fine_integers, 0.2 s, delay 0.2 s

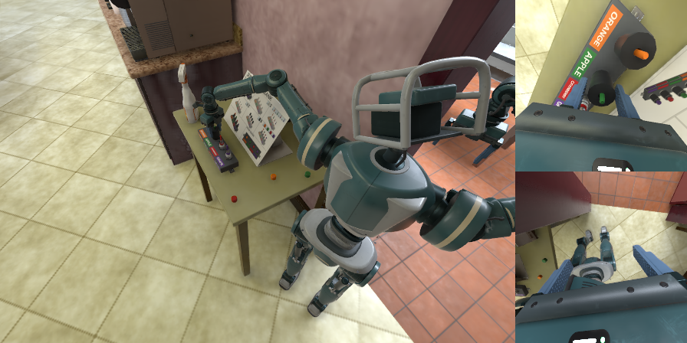R 279 -139 360, -1 0 -100, 0 -100 0, 110. L 6 738 88, 0 0 -100, 100 6 0, 50. Base. Camera -536 -18 907, 47 41 -78, 66 -75 1
27906,-13898,35998,-31385,1,173,11000,600,73832,8809,21557,22832,1,4986,0,0,0

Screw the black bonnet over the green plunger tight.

27907,-13906,35973,-31385,1,173,11000,603,73914,8877,24489,19654,9,3886,-11,-3,-1
